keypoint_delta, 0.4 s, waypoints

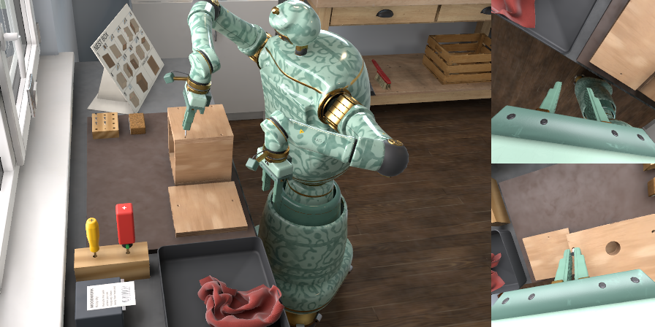R -119 966 1485, -24 97 -6, -21 1 98, 6. L 130 1028 1264, 0 100 0, -49 0 87, 44. Base. Camera 1215, 3 59 80, 100 -6 0

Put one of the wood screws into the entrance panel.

R500504499499499507502499494 L500500500
